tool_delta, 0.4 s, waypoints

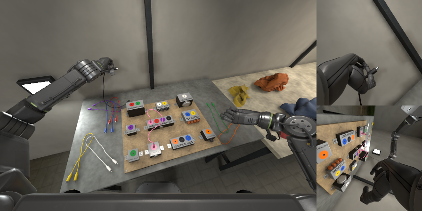R 320 401 291, -16 50 85, -98 0 -19, 23, tips 13 15 90, 13 64 92, 5 36 62, -8 33 55, -18 33 50. L -258 331 545, 8 85 52, 8 52 -85, 0, tips 16 -30 90, 16 -48 92, 5 -38 53, -8 -36 47, -18 -35 43. Base. Head 0 50. Camera 620, 0 77 64, 100 0 0

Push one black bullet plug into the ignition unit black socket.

R500500500500500500501t501499501i500500500m500500500l501500499 L538489437513492540499t502484490i502515490m500500500r500500500l500500500 B500500500 E499500
